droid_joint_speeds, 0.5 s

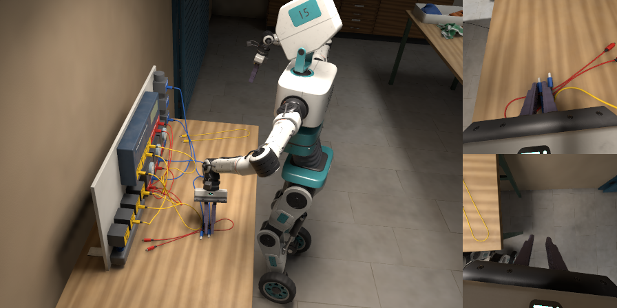R joints 132 90 -126 114 -92 81 -161, 415 -439 191, 25 2 -97, 10 -100 0, 32. L joints 70 92 -106 115 53 -83 147, 239 578 18, -19 50 -85, 93 36 1, 13. Torso joints 387. Base. Camera -196 1679 1274, 25 -76 -59, -93 -35 6

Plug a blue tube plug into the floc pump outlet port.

[0.00, 0.00, 0.00, 0.00, 0.00, 0.00, 0.00, 0.75, 0.04, 0.03, 0.07, 0.07, 0.03, -0.10, -0.04, 1.00, 0.000, 0.000, 0.000, 0.000]
